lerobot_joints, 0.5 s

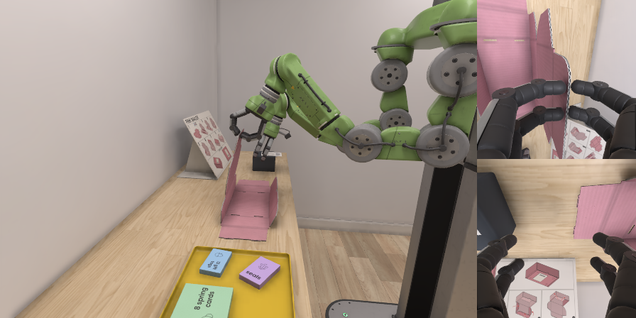R joints 16 -15 63 76 139 130 30, 541 -302 114, 38 0 -93, 0 100 1, 97, tips 19 -59 147, 18 55 147, -18 55 147, -18 -55 147. L joints -23 2 71 64 116 137 -35, 590 32 244, 51 0 -86, 86 0 51, 5, tips 18 24 130, 18 2 128, -18 2 127, -18 23 131. Torso joints 663. Base. Camera 500 915 418, 11 -96 -26, -99 -12 1
{"right_j1.pos": 16.1, "right_j2.pos": -14.8, "right_j3.pos": 63.5, "right_j4.pos": 76.5, "right_j5.pos": 139.4, "right_j6.pos": 130.0, "right_j7.pos": 29.9, "right_grip.pos": 77, "right_thumb_x.pos": 18.6, "right_thumb_y.pos": -58.6, "right_thumb_z.pos": 147.2, "right_index_x.pos": 18.4, "right_index_y.pos": 54.7, "right_index_z.pos": 146.8, "right_middle_x.pos": -18.4, "right_middle_y.pos": 55.4, "right_middle_z.pos": 146.9, "right_ring_x.pos": -18.4, "right_ring_y.pos": -54.6, "right_ring_z.pos": 146.6, "left_j1.pos": -23.4, "left_j2.pos": 1.6, "left_j3.pos": 70.8, "left_j4.pos": 64.0, "left_j5.pos": 116.5, "left_j6.pos": 136.6, "left_j7.pos": -34.9, "left_grip.pos": 4, "left_thumb_x.pos": 18.4, "left_thumb_y.pos": 23.6, "left_thumb_z.pos": 130.4, "left_index_x.pos": 18.4, "left_index_y.pos": 2.5, "left_index_z.pos": 127.6, "left_middle_x.pos": -18.4, "left_middle_y.pos": 2.1, "left_middle_z.pos": 127.3, "left_ring_x.pos": -18.4, "left_ring_y.pos": 22.5, "left_ring_z.pos": 130.9, "t1.pos": 662.7, "forward.pos": 0.0, "left.pos": 0.0, "turn_left.pos": 0.0}

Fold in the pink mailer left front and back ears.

{"right_j1.pos": 16.0, "right_j2.pos": -14.8, "right_j3.pos": 63.4, "right_j4.pos": 76.5, "right_j5.pos": 139.4, "right_j6.pos": 130.0, "right_j7.pos": 30.0, "right_grip.pos": 54, "right_thumb_x.pos": 18.6, "right_thumb_y.pos": -49.1, "right_thumb_z.pos": 146.9, "right_index_x.pos": 18.4, "right_index_y.pos": 40.4, "right_index_z.pos": 146.2, "right_middle_x.pos": -18.4, "right_middle_y.pos": 39.9, "right_middle_z.pos": 146.4, "right_ring_x.pos": -18.4, "right_ring_y.pos": -40.6, "right_ring_z.pos": 146.6, "left_j1.pos": -14.6, "left_j2.pos": -0.3, "left_j3.pos": 75.2, "left_j4.pos": 64.7, "left_j5.pos": 117.4, "left_j6.pos": 146.4, "left_j7.pos": -33.0, "left_grip.pos": 38, "left_thumb_x.pos": 18.4, "left_thumb_y.pos": 33.5, "left_thumb_z.pos": 132.4, "left_index_x.pos": 18.4, "left_index_y.pos": -30.5, "left_index_z.pos": 130.9, "left_middle_x.pos": -18.4, "left_middle_y.pos": -30.3, "left_middle_z.pos": 130.5, "left_ring_x.pos": -18.4, "left_ring_y.pos": 37.2, "left_ring_z.pos": 138.0, "t1.pos": 662.7, "forward.pos": 0.1, "left.pos": -0.2, "turn_left.pos": 0.0}
